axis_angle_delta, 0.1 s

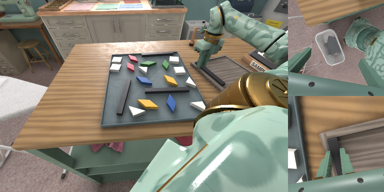R 258 -647 964, -1 0 -100, -49 -87 1, 19. L 385 76 1161, 1 -1 -100, -97 -26 0, 110. Base. Head -50 48. Camera 142 -61 1310, 43 -51 -74, -77 -64 0

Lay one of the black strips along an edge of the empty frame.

right position: 0.0 0.0 0.0; rotation: -0.29 -0.67 0.69 0.1; gripper: 2.9
left position: 0.0 0.0 0.0
base: 0.0 0.0 0.0
